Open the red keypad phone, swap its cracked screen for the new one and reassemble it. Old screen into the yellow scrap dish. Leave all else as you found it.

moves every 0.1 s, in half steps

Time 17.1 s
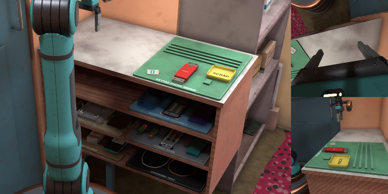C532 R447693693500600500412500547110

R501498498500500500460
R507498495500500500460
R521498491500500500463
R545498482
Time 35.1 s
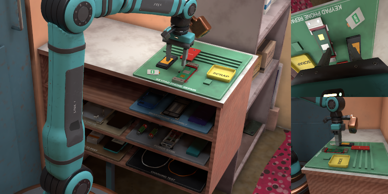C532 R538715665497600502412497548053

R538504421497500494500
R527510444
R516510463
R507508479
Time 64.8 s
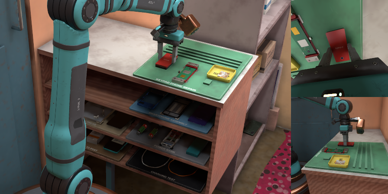C532 R529721681500600500412500548049

hold
R501536498
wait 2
R501514498
R501494498
R501482498
R502474497500500500505
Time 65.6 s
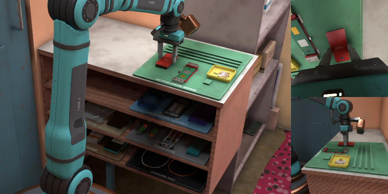C532 R530721682500600500412500548049

R505466487
R516466472502500501500
R532472452503500502500
R550478432
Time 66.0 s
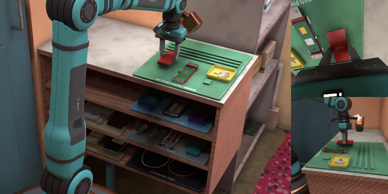C532 R532716678499600500412499548049

R564484417505500503500
R567492411
R560500419503500502500
R550506432503500502500
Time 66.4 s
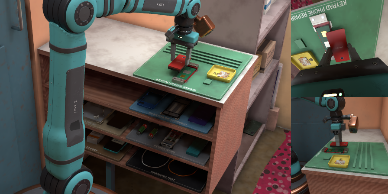C532 R542715665497600503412496548049

R535508451
R523510467
hold
hold
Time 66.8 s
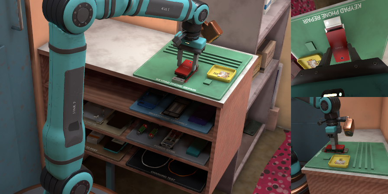C532 R547717659497600504412495548049

R500500496
hold
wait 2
R498504499
R498508499
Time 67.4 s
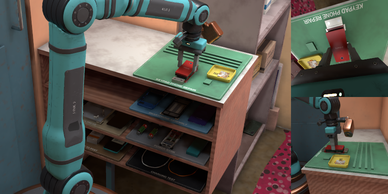C532 R547717658497600504412495548049

R497508498
R496506495
R496504495499500502500
R498504496497500501500
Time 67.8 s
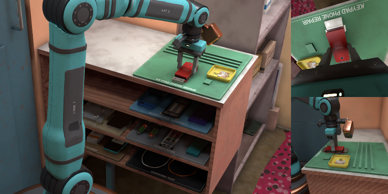C532 R547719658497600504412495548049

R496502500
R495502501497500501500
R494500503497500498500
R495502501494500494490
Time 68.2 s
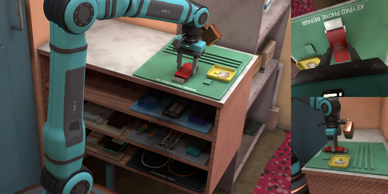C532 R546719658496600502412496548049

R497504501495500493500
R498508499
hold
R498504499
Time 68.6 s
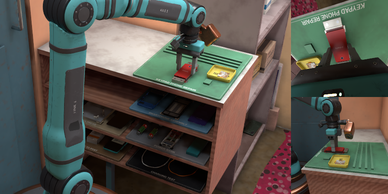C532 R546720658500600500412500548049

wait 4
R498512499
R498520499
R498528499
R498536499
hold
R498538499
hold
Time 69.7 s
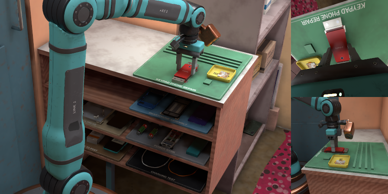C532 R546720658500600500412500548049

hold
R498518499
R498504499
R498496499
R498490499
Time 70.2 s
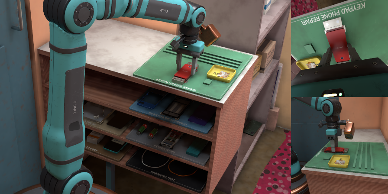C532 R546720658500600500412500548049

hold
hold
hold
hold
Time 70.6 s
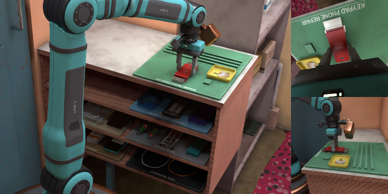C532 R546720659500600500412500548049

R498498499
R499502497
hold
R498500499500500500510
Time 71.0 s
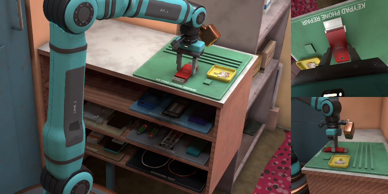C532 R546720658499600500412499548049

hold
R498498499
hold
R498496499
R498486499
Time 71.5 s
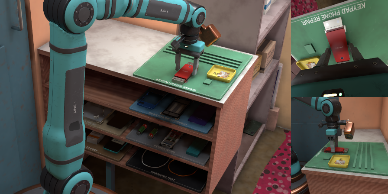C532 R546720658499600500412499548059

R498472499500500500505
R498456499
R498444499
R498428499
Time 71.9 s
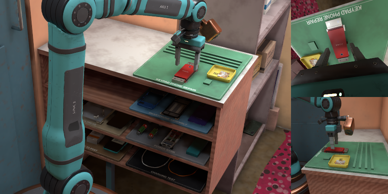C532 R546714658499600500412499548064

R498414499
R498404499
R498404499
R498414499
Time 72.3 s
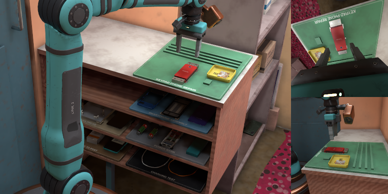C532 R546700658500600500412500548064

R498426499
R498446499
R497462498
R498476499
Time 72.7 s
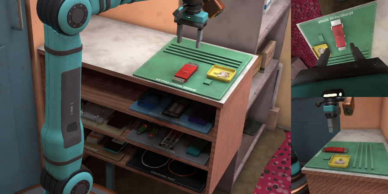C532 R546692658499600500412499548064

hold
hold
hold
hold
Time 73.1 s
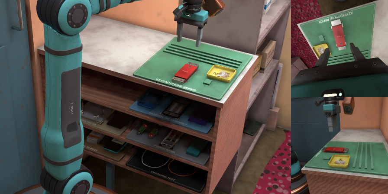C532 R546690658499600500412499548064

hold
hold
hold
hold
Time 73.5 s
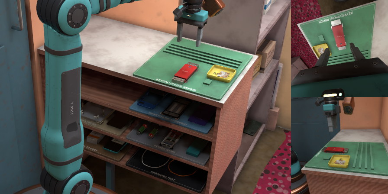C532 R546690658499600500412499548064

hold
hold
hold
hold
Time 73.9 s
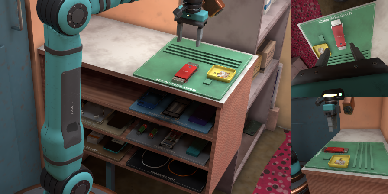C532 R546690658499600500412499548064

done
